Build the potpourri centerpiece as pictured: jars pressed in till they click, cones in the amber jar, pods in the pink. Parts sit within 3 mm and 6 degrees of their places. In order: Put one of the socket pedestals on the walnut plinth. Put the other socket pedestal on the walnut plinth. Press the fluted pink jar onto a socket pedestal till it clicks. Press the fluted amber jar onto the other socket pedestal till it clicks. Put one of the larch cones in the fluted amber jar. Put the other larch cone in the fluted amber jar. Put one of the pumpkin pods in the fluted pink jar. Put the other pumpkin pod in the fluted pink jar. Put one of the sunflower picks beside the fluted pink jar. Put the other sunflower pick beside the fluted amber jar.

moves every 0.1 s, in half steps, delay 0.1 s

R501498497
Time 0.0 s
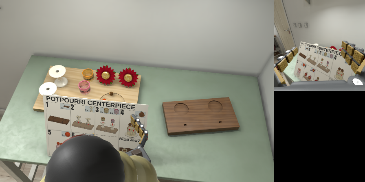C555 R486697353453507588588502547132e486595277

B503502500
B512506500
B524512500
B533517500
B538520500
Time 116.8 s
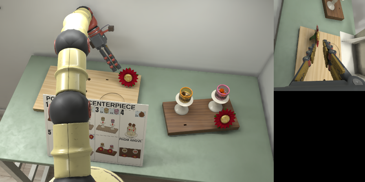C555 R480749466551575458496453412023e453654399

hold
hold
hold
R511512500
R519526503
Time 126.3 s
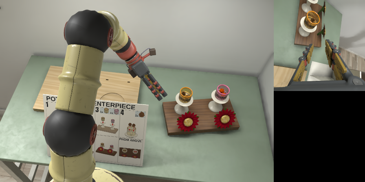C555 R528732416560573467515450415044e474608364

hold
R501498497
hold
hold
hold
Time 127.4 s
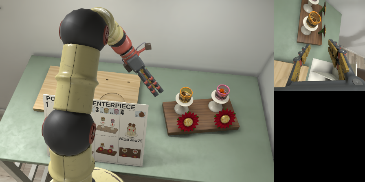C555 R525729418559573467515450415060e473608364

hold
hold
hold
hold
hold
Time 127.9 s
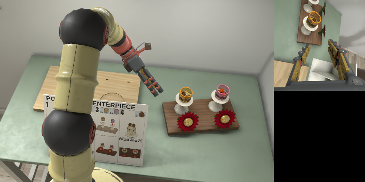C555 R525729418559573467515450415060e473608364

done
